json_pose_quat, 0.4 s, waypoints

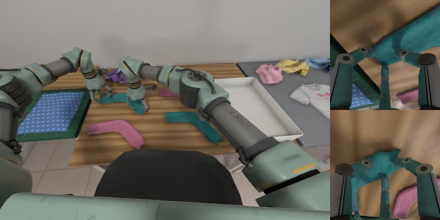R 529 164 807, 0 0 -100, -98 18 0, 41, tips 0 -29 147, 25 15 146, -25 15 146. L 588 391 806, 0 0 -100, 22 -98 0, 42, tips 0 29 146, 25 -14 146, -25 -14 146. Base. Head 3 52. Camera 102 7 1327, 62 3 -79, 5 -100 0
{"right": {"position": [0.529, 0.164, 0.807], "rotation": [0.001, -0.639, 0.769, 0.001], "gripper": 0.041, "thumb": [0.000, -0.029, 0.147], "index": [0.025, 0.015, 0.146], "middle": [-0.025, 0.015, 0.146]}, "left": {"position": [0.588, 0.391, 0.806], "rotation": [0.001, 0.994, 0.109, 0.000], "gripper": 0.042, "thumb": [0.000, 0.029, 0.146], "index": [0.025, -0.014, 0.146], "middle": [-0.025, -0.014, 0.146]}, "base": [0.000, 0.000, 0.000], "head": [0.049, 0.900]}

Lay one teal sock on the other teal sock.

{"right": {"position": [0.530, 0.163, 0.795], "rotation": [0.002, -0.639, 0.770, 0.000], "gripper": 0.042, "index": [0.025, 0.015, 0.147], "middle": [-0.025, 0.015, 0.147]}, "left": {"position": [0.588, 0.391, 0.795], "index": [0.025, -0.015, 0.147], "middle": [-0.025, -0.015, 0.147]}}
